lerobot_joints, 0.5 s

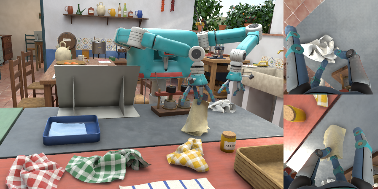R joints 93 23 -89 59 -84 71 59, 585 -56 143, 14 5 -99, -99 9 -14, 0, tips 0 -7 125, 76 0 122, 0 5 128, -75 0 122. L joints 90 72 -101 119 -87 65 68, 386 289 117, -3 0 -100, 99 11 -3, 27, tips 0 20 123, 95 0 110, 0 -20 123, -96 0 109. Torso joints 475. Base. Camera 1489 -644 452, -91 32 -26, 32 95 4
{"right_j1.pos": 93.0, "right_j2.pos": 23.2, "right_j3.pos": -88.6, "right_j4.pos": 58.8, "right_j5.pos": -83.6, "right_j6.pos": 71.3, "right_j7.pos": 58.5, "right_grip.pos": 0, "right_thumb_x.pos": 0.0, "right_thumb_y.pos": -6.7, "right_thumb_z.pos": 125.0, "right_index_x.pos": 75.6, "right_index_y.pos": 0.0, "right_index_z.pos": 121.8, "right_middle_x.pos": 0.0, "right_middle_y.pos": 5.4, "right_middle_z.pos": 127.5, "right_ring_x.pos": -75.4, "right_ring_y.pos": 0.0, "right_ring_z.pos": 121.6, "left_j1.pos": 90.0, "left_j2.pos": 72.3, "left_j3.pos": -101.1, "left_j4.pos": 119.3, "left_j5.pos": -86.6, "left_j6.pos": 65.2, "left_j7.pos": 68.4, "left_grip.pos": 22, "left_thumb_x.pos": 0.0, "left_thumb_y.pos": 20.4, "left_thumb_z.pos": 122.9, "left_index_x.pos": 94.8, "left_index_y.pos": 0.0, "left_index_z.pos": 109.9, "left_middle_x.pos": 0.0, "left_middle_y.pos": -20.3, "left_middle_z.pos": 123.2, "left_ring_x.pos": -95.6, "left_ring_y.pos": 0.0, "left_ring_z.pos": 108.5, "t1.pos": 475.2, "forward.pos": 0.0, "left.pos": 0.0, "turn_left.pos": 0.0}

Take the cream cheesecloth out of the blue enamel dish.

{"right_j1.pos": 90.8, "right_j2.pos": 22.1, "right_j3.pos": -92.6, "right_j4.pos": 65.9, "right_j5.pos": -83.0, "right_j6.pos": 70.2, "right_j7.pos": 65.3, "right_grip.pos": 0, "right_thumb_x.pos": 0.0, "right_thumb_y.pos": 26.5, "right_thumb_z.pos": 97.0, "right_index_x.pos": 75.8, "right_index_y.pos": 0.0, "right_index_z.pos": 121.6, "right_middle_x.pos": 0.0, "right_middle_y.pos": -44.8, "right_middle_z.pos": 78.8, "right_ring_x.pos": -75.3, "right_ring_y.pos": 0.0, "right_ring_z.pos": 121.7, "left_j1.pos": 90.1, "left_j2.pos": 72.4, "left_j3.pos": -101.0, "left_j4.pos": 119.4, "left_j5.pos": -86.5, "left_j6.pos": 65.3, "left_j7.pos": 68.3, "left_grip.pos": 22, "left_thumb_x.pos": 0.0, "left_thumb_y.pos": 21.1, "left_thumb_z.pos": 122.6, "left_index_x.pos": 96.3, "left_index_y.pos": 0.0, "left_index_z.pos": 108.3, "left_middle_x.pos": 0.0, "left_middle_y.pos": -20.8, "left_middle_z.pos": 123.0, "left_ring_x.pos": -95.9, "left_ring_y.pos": 0.0, "left_ring_z.pos": 108.3, "t1.pos": 473.9, "forward.pos": 0.0, "left.pos": 0.0, "turn_left.pos": 0.0}
